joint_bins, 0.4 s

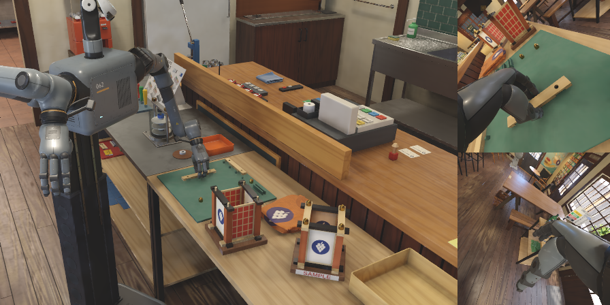R joints 74 133 -68 114 -94 71 -124, 417 -503 554, 0 0 -100, 64 -77 0, 96, tips 17 -13 122, 29 106 123, 6 107 125, -18 107 121. L joints -41 70 -33 82 7 28 27, 160 491 27, 0 0 -100, -85 53 0, 31, tips 17 -23 124, 26 -70 125, 6 -71 125, -13 -40 67. Torso joints 891. Base. Camera 1273 -1203 1149, -44 78 -45, 87 50 2

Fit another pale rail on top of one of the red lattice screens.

128 128 128 128 128 128 128 255 128 128 128 128 128 128 128 128 128 128 128 128 128 128 128 128 128 128 128 19 128 122 128 127 134 128 128 134 128 128 128 128 128 128 128 128
